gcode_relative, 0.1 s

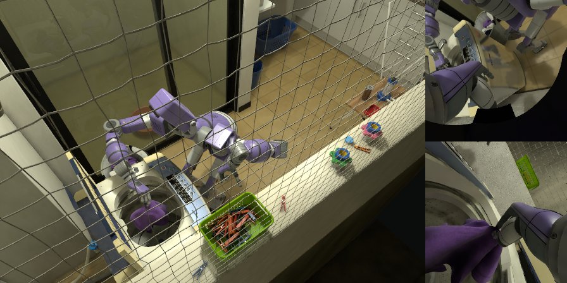R 574 33 870, 46 44 -77, -15 89 42, 0, tips 17 47 119, 16 61 123, 7 45 63, -10 43 56. L 269 360 963, 30 43 -85, -9 90 43, 71, tips 15 12 123, 15 -105 123, 6 -44 74, -10 -40 66. Base. Camera 942 749 2300, -50 -36 -79, -56 82 -2

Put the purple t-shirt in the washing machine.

T1 M100 (thumb) -3.0 -30.1 12.1
T1 M100 (index) -4.0 29.9 14.0
T1 M100 (middle) 0.0 0.0 5.1
T1 M100 (ring) 0.0 -1.2 5.2
T2 G91 G1 X0.0 Y0.0 Z0.0 A0.0 B0.0 C0.0 S71.3
